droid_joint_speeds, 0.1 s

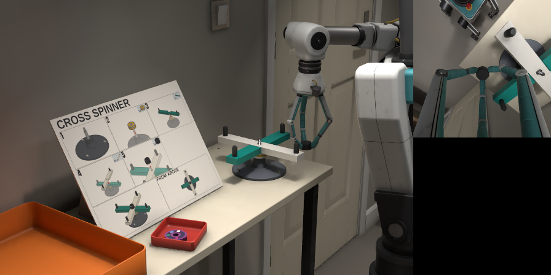R joints 94 70 -80 130 -87 96 -130, 368 -231 872, 0 1 -100, 98 19 0, 27, tips 0 -18 199, 18 11 199, -18 11 199. Torso joints 247. Base. Camera -398 1278 1476, 56 -76 -33, -81 -59 -1

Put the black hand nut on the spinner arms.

[0.29, -0.60, -0.08, -0.49, 0.13, 0.11, -0.78, 0.93, 0.000, 0.020, -0.005, -0.020, -0.011, -0.005, 0.020, -0.011, -0.010, -0.010, 0.000, 0.000, 0.00]
